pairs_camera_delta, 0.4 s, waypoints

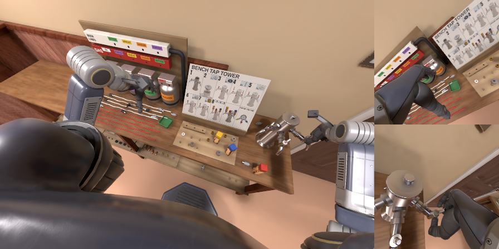R 555 62 569, 0 53 85, 77 -55 34, 17, tips 17 24 107, 17 69 108, 6 43 74, -10 39 65, -21 39 59. L -161 -102 509, 0 54 84, -33 80 -50, 96, tips 15 12 123, 21 -106 124, 4 -106 125, -13 -107 122, -28 -104 102. Base. Camera 1507, 0 -53 -85

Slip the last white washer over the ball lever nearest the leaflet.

R: position x=-4 y=-22 z=-33 rotation rx=+0.0 ry=-0.3 rz=-0.4 grip=+1 thumb thumb_x=+0 thumb_y=+0 thumb_z=+0 index index_x=+0 index_y=+0 index_z=+0 middle middle_x=+0 middle_y=+0 middle_z=+0 ring ring_x=+0 ring_y=+1 ring_z=+0 little little_x=+0 little_y=+0 little_z=+0 | L: position x=+0 y=+0 z=+0 | base forward=+0 left=+0 turn_left=+0.0
